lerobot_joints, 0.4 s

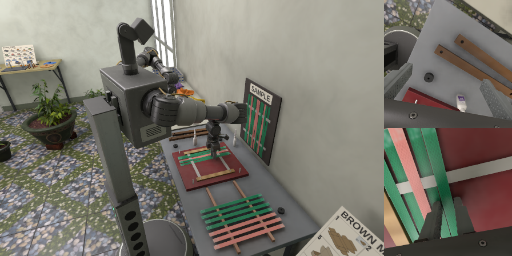R joints 74 7 -114 85 -63 -16 5, 467 -74 34, 3 -1 -100, -29 -96 0, 20. L joints 99 43 -125 129 -63 -13 81, 386 296 177, 0 0 -100, 100 0 0, 110. Torso joints 930. Base. Camera -263 -936 908, 48 72 -51, 82 -57 -3
{"right_j1.pos": 73.8, "right_j2.pos": 6.8, "right_j3.pos": -113.8, "right_j4.pos": 84.8, "right_j5.pos": -63.2, "right_j6.pos": -15.7, "right_j7.pos": 5.2, "right_grip.pos": 19, "left_j1.pos": 98.6, "left_j2.pos": 43.1, "left_j3.pos": -125.4, "left_j4.pos": 129.0, "left_j5.pos": -62.6, "left_j6.pos": -13.0, "left_j7.pos": 80.8, "left_grip.pos": 100, "t1.pos": 930.4, "forward.pos": 0.0, "left.pos": 0.0, "turn_left.pos": 0.0}

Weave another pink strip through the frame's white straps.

{"right_j1.pos": 74.1, "right_j2.pos": 7.2, "right_j3.pos": -113.7, "right_j4.pos": 85.6, "right_j5.pos": -63.5, "right_j6.pos": -15.7, "right_j7.pos": 5.6, "right_grip.pos": 19, "left_j1.pos": 98.6, "left_j2.pos": 43.1, "left_j3.pos": -125.4, "left_j4.pos": 129.0, "left_j5.pos": -62.6, "left_j6.pos": -13.0, "left_j7.pos": 80.8, "left_grip.pos": 100, "t1.pos": 930.5, "forward.pos": -0.1, "left.pos": 0.0, "turn_left.pos": 0.0}
